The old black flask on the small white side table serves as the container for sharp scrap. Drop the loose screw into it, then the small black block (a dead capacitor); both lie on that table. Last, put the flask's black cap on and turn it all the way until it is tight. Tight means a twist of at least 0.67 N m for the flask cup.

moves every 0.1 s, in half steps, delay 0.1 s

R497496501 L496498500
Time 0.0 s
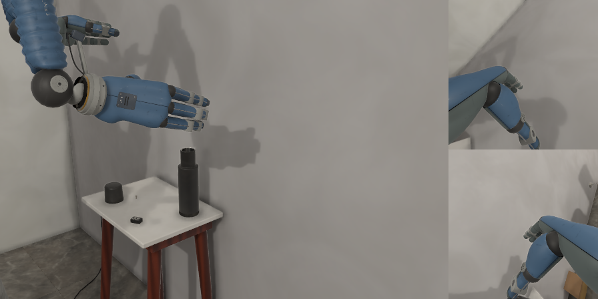C518 R466558527526527593594514470154t526483696i537667699m507668700r478668694e381444495 L398524657591514538538501408153t527517696i537333698m507332700r478331694e299449655

Ri499500500m500497500
Ri496500500m500469498r500484502
Ri493500499m501430477r500434490
Ri491500499m503414440r502406454
Rm503438433r504420417
Rm503474452r504463426
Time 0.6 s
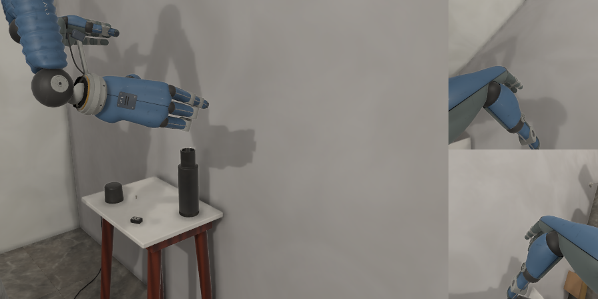C518 R466558528525527593594514470123t526483696i530667698m508596674r478601681e381444495 L398524657591514538538501408153t527517696i537333698m507332700r478331694e299449655

Rm501494481
Rm500498490r500500488
Rm500500493
hold
hold
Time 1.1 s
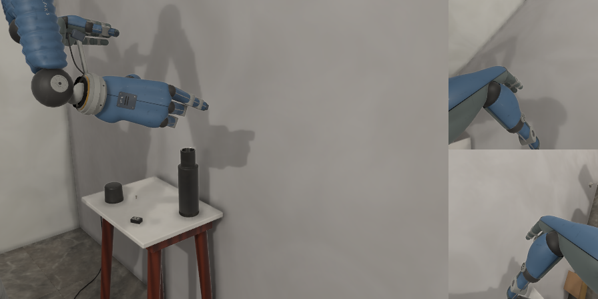C518 R466558528525527593594514470110t526482696i527667697m510570622r481564607e381444495 L398524657591514538538501408153t527517696i537333698m507332700r478331694e299449655

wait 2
R491510516495494496500t500507502i500485502
R484526532490490493500t500511502i500481502
R476542555485482489500t500511501i500483501
R475550568481480488500t500512500i500487500e526548567
R472556575479476487500t500510499i500487500e523552575
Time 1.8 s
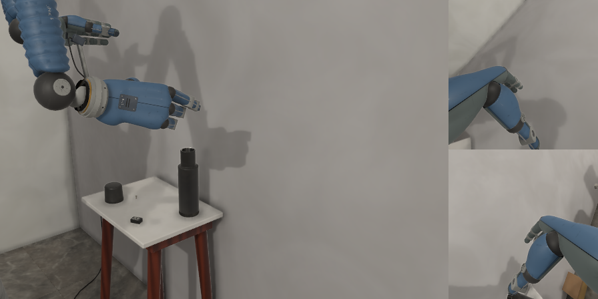C518 R465561531523529593596511473093t527491698i527650700m511571620r481564607e383446499 L398524657591514538538501408153t527517696i537333698m507332700r478331694e299449655

R472556577479476487500t500512500i500487500e516552579
R469556578479476487500t500512500i500487500e514550575
R470556576479476487500t500513500i500488500e507550575
R470558576478476486500t499512500i500488494e506544561
R470558576478476486500t500511500i502488487e511534535
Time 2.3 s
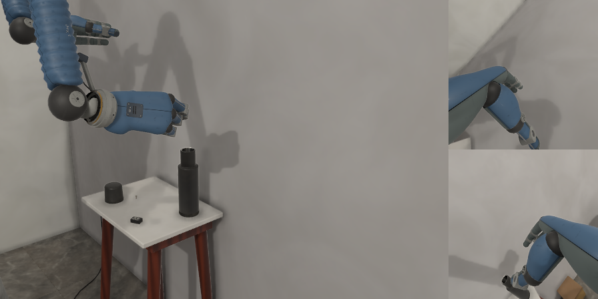C518 R459574546510541590599499489066t527509698i527630700m511571620r481564607e386456514 L398524657591514538538500408153t527517696i537333698m507332700r478331694e300448655

R472556577479476487500t500511500i503488480e511530531 L498496499
R472556577479476487500t500510496i503490485e512526523
R470556576479476487500t501510490i502490492e510526524
R470556576478476486500t502510483i501490498e512522514
R470556576478476486500t502510482i500495500e510522513
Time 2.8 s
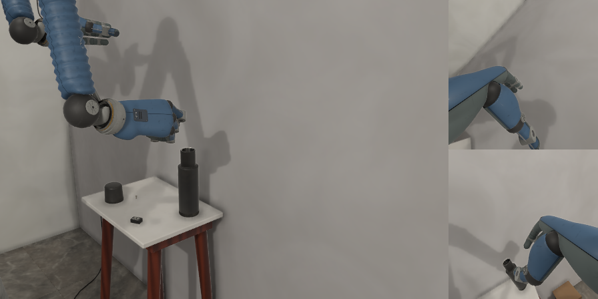C518 R452589565498556583599488511035t527529694i531609679m511570620r481564607e387462521 L398524657591514538538500408153t527517696i537333698m507332700r478331694e299448655

R472554577478476486500t501511487i500496500e511520511
R472556577478476486500t500510494i500498500e516520503
R470556576478476486500t500508499e520520500
R470556576478476486500t500506500e517524505
R469554578478476486500t501504500e514526513
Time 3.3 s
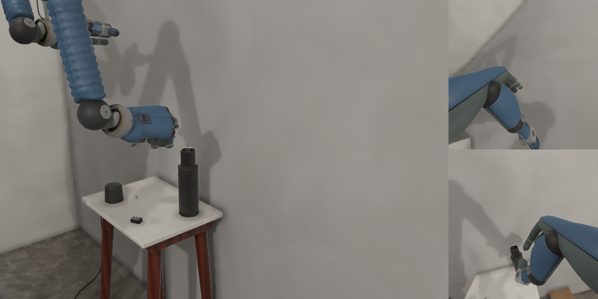C518 R445603581490569571593481531016t529545676i531602678m511570620r481564607e390466522 L398524657591514538538500408153t527517696i537333698m507332700r478331694e299448655

R469554578478476486500e508530521
R469556578478478486500e510532522
R469556578479478487500e508536527
R469556578480478485500e516538520
R469556578480476485500e519540517
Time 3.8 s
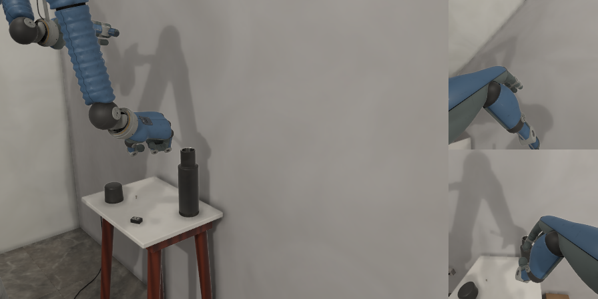C518 R440615596486580558585480548012t530548676i531602678m511570620r481564607e391471526 L398524657591514538538500408153t527517696i537333698m507332700r478331694e299448655

R469554578478476484500e512540523
R470554576478476484500e511544526
R469554578480478485500e513548525
R469556578480478485500e518556523
R469556578480478485500e515558526
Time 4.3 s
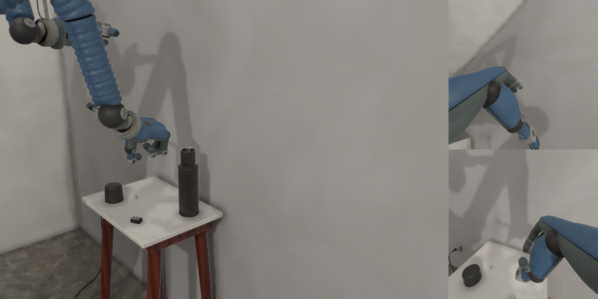C518 R433628612485590542572481567012t530548676i531602678m511570620r481564607e393479531 L398524657591515538538500408153t527517696i537333698m507332700r478331694e299448655

R469556578480476485500e506562537
R467556577480476485500e499564543
R466556579480476485500e491568551
R467558577480478485500e489572552
R466558579483478484500e479576560
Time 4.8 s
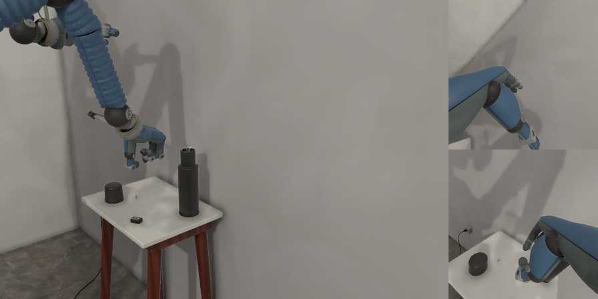C518 R426642628488596524557487581012t530548676i531602678m511570620r481564607e394490538 L398524657591514538538500408153t527517696i537333698m507332700r478331694e299448655

R467558577483478484500
R468560575483478484500
R469560572483478484500
R476552555488484486500
R484542539493488491500
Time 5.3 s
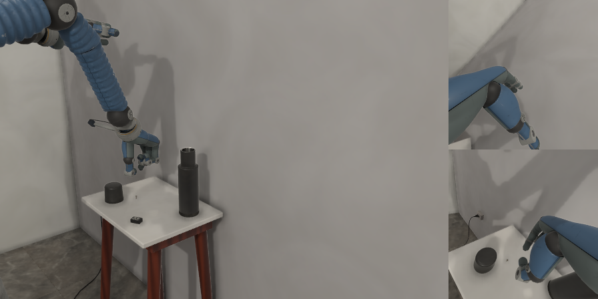C518 R419657646495600505539497592012t530548676i531602678m511570620r481564607e389505550 L398524658591515538538500408153t527517696i537333698m507332700r478331694e299448655

R490532524497494492500
R494530519498494495500
R495532513500496496500
R497538507e507558503
R498534499e509550499
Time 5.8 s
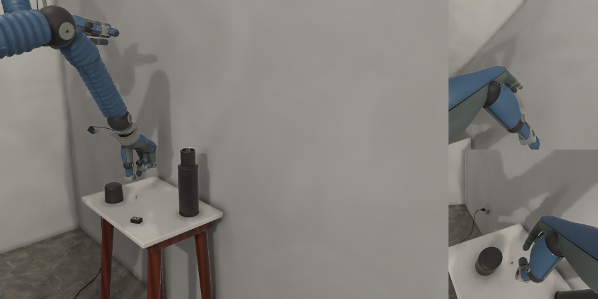C518 R417666653499600499532501595012t530548676i531602678m511570620r481564607e386515555 L398524657591514538538500408153t527517696i537333698m507332700r478331694e300448655

R499522497e512542498
Re508526497
R499498497501500498500
hold
hold
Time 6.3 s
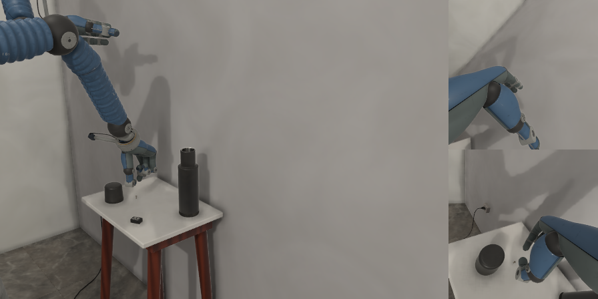C518 R417671653500600500532500595012t530548676i531602678m511570620r481564607e386520555 L398524657591514538538500408153t527517696i537333698m507332700r478331694e300448655

hold
hold
hold
R497494497
R498492495
hold
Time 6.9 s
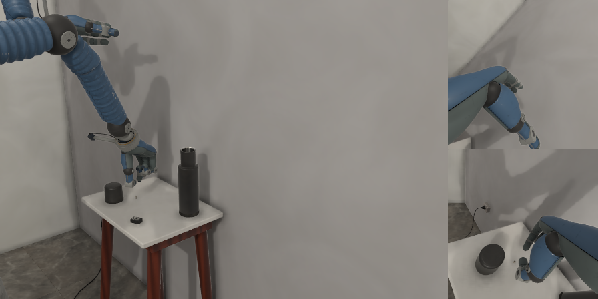C518 R416671653500600500532500595012t530548676i531602678m511570620r481564607e386520555 L398524657591514538538500408153t527517696i537333698m507332700r478331694e300448655

hold
hold
R497516497
R496536498
R495558496
R494566498
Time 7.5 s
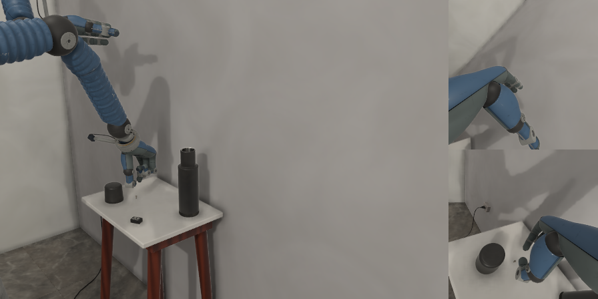C518 R416673653500600499532501595012t530548676i531602678m511570620r481564607e386522555 L398524657591514538538500408153t527517696i537333698m507332700r478331694e300448655

R495558496e509576495 Le504506506
R497546497e508564492
R500534496e508554491
R498528495e506552496
R497516497e501536498
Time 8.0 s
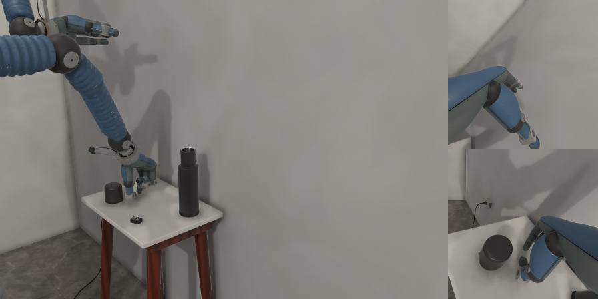C518 R416684653500600499532501595012t530548676i531602678m511570620r481564607e387533555 L398524658591514538538500408153t527517696i537333698m507332700r478331694e299448655

Re497524503
hold
hold
hold
hold
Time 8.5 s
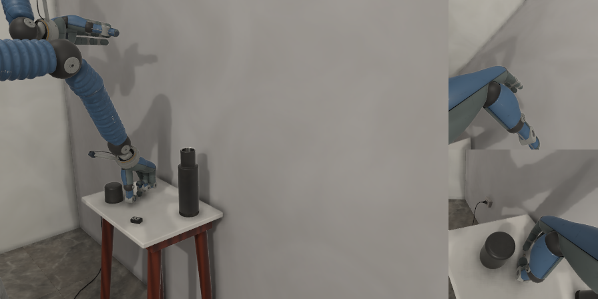C518 R416688652500600500532500595012t530548676i531602678m511570620r481564607e387536555 L398524657591514538538500408153t527517696i537333698m507332700r478331694e299449655

R499500497
R499502497
hold
hold
hold
R498488495t500503500i500496501
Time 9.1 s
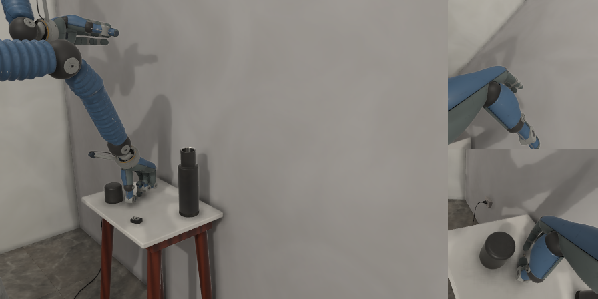C518 R416688653500600500532500595011t530548676i532601678m511570620r481564607e387536555 L398524657591514538538500408153t527517696i537333698m507332700r478331694e299449655

R498480495
R498478495t500503500i501495500
R499484497t500503500i501495500
Rt500503500i501495500
Rt500503500i500495500
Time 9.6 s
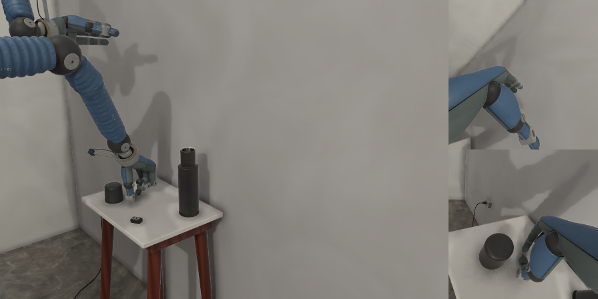C518 R416686652500600500532500595004t530552676i533595679m511570620r481564607e388533555 L398524657591514538538500408153t527517696i537333698m507332700r478331694e299449655

Rt500503500i500495500
Rt500504500i500495500
Rt500504500i501495500
Rt500504500i501494500
Rt500504500
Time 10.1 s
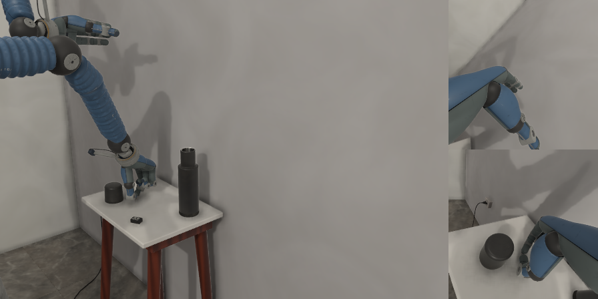C518 R416686652500600500532500595000t530557676i533588679m511570620r481564607e387534555 L398524657591514538538500408153t527517696i537333698m507332700r478331694e299449655

Rt500504500
Rt500504500
Rt500505500
Rt500501499i500497499m500500499
Rt500502498i500495497m500500496r500501497
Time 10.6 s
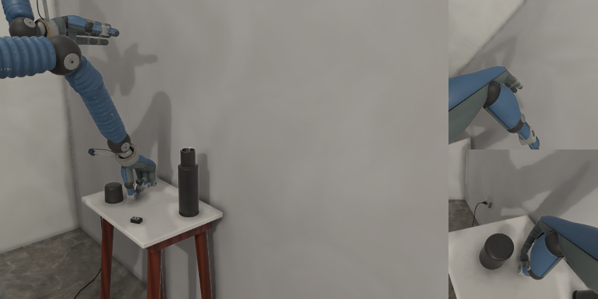C518 R416686652500600500532500595000t530563677i534585679m511570620r481564607e387534555 L398524657591514538538500408153t527517696i537333698m507332700r478331694e299449655

Rt501503498i501495497m500499495r500500496
Ri501496498m500500495r500500495
Ri501496498m500500495r500500495
Rt500504498m500500495r500500495
Ri500495498m500500495r500501495
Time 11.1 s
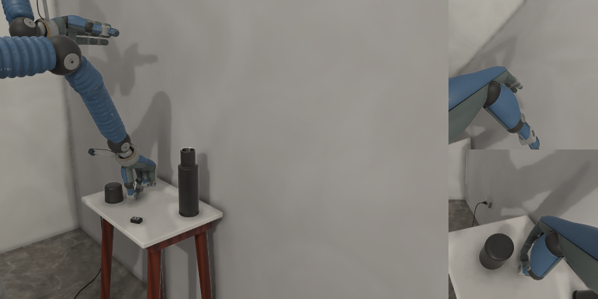C518 R416686652500600500532500595000t530562676i534583678m511570613r481565600e387534555 L398524657591514538538500408153t527517696i537333698m507332700r478331694e299449655

Rm500500495r500501496
R499496497i501495498m500500495r500501496
R499490497m500500495r500501496
R499480497t501505498m500500495r500501496
R499468497
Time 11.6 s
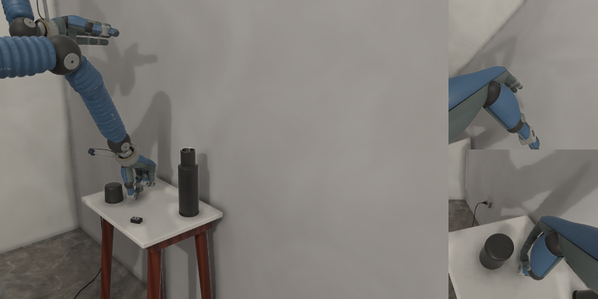C518 R416686652500600500532500595000t530562676i534583679m511570606r481566594e387533555 L398524657591514538538500408153t527517696i537333698m507332700r478331694e299449655

R499456497m500502497r500502498
R499444497t501506498i501495497
R498434499t501507497i501494496r500502499
R501436498t501508497i501493496
R501446498t501509496i501492495
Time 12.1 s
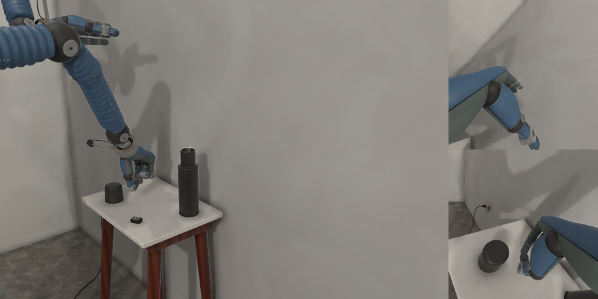C518 R415675652501600500532499595000t530562676i534583679m511572601r481569590e387525555 L398524657591514538538500408153t527517696i537333698m507332700r478331694e299449655

R499466497i502491495
Rt502510495i502490494
Rt502509496i502492495
Rt501506498i501495497r500500499
Rt501505498i501496498
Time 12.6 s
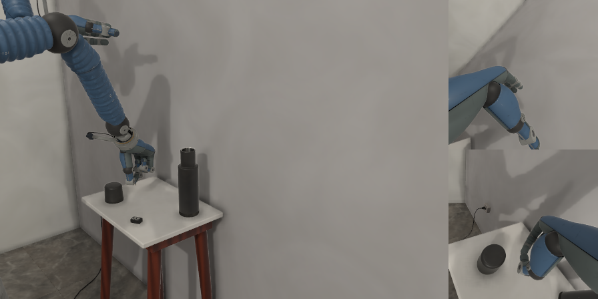C518 R415670652500600500532500595000t530562676i534583679m511572601r481569590e387519554 L398524657591514538538500408153t527517696i537333698m507332700r478331694e299449655

R502492496502500501500
R507474490504504506500
R516450483507510509500
R527416472512516518500i500495497r500500501
R536392466517520522500t501506497i501494496
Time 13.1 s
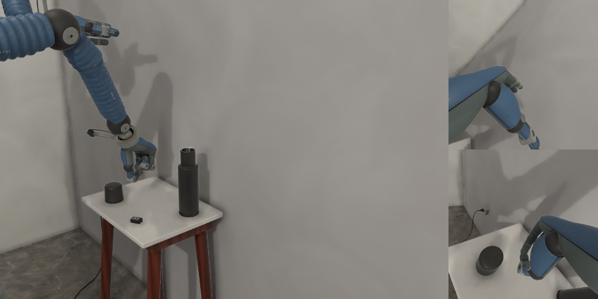C518 R417666651498600502535499594000t530562676i534583679m511572601r481569589e389516552 L398524658591514538538500408153t527517696i537333698m507332700r478331694e299449655

R550378458519524526500t501507497i501493496
R560376456521528526500t501508497i502492496
R570382454519530526500t501509496i502491495
R577388452519532526500t501510495i502490494
R585394449518534523500
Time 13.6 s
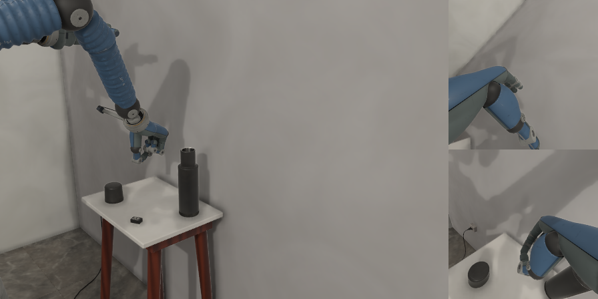C518 R427642644484597518553493584000t530562676i534583679m511572601r481569590e405502531 L398524657591514538538500408153t527517696i537333698m507332700r478331694e299449655

R590402447519536521500
R594410447518538519500
R593424444518540519500
R591436445516542518500
R585452447514544517500
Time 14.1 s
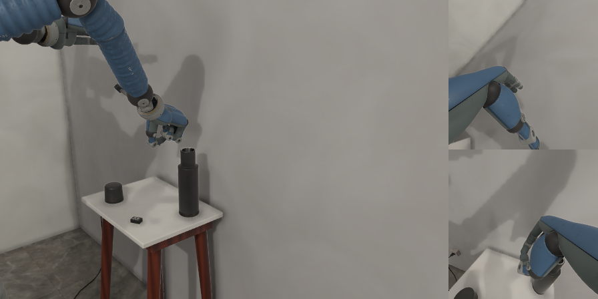C518 R444624636479591535573491568000t530562676i534583679m511572601r481569590e414493510 L398524657591514538538500408153t527517696i537333698m507332700r478331694e299449655

R580466449513544514500
R573478451512544514500
R569492451512544514500
R563500455510544513500
R557510459508540512500
